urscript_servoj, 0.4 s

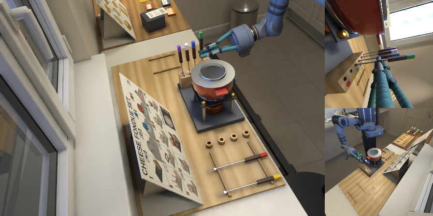R joints 91 -44 65 107 80 94 39, 559 -285 985, 90 40 -15, -8 51 86, 7. Torso joints 792. Base. Camera 487 617 1662, 20 -65 -73, -98 -16 -13
servoj([1.5841, -0.7700, 1.1429, 1.8719, 1.3919, 1.6471, 0.6741])
rq_move(240)
set_torso([0.792])
set_base([0.000, 0.000, 0.0000])

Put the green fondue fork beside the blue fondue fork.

servoj([1.5651, -0.7501, 1.2472, 1.8127, 1.3967, 1.6615, 0.6237])
rq_move(255)
